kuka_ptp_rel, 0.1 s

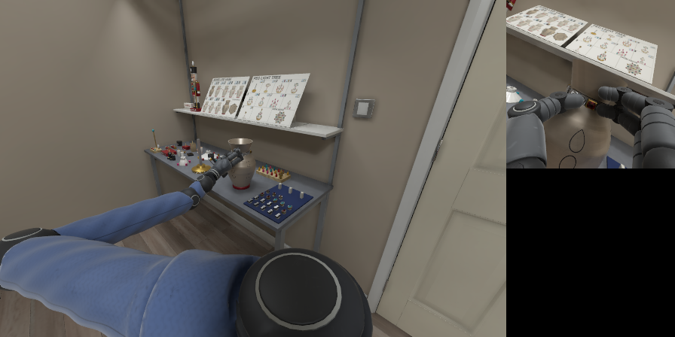R joints 82 -3 102 110 -26 -4 -10, 472 -987 969, -15 -95 26, -89 24 38, 21, tips 0 -23 159, 15 21 160, -15 21 160. Torso joints 432. Base. Head -72 22. Camera 84 -93 1284, 28 -88 -38, -95 -31 0

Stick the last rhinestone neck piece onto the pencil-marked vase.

PTP_REL {A1 -0.03, A2 -0.12, A3 0.03, A4 0.09, A5 -0.02, A6 0.05, A7 0.06}
GRIP(21.6)
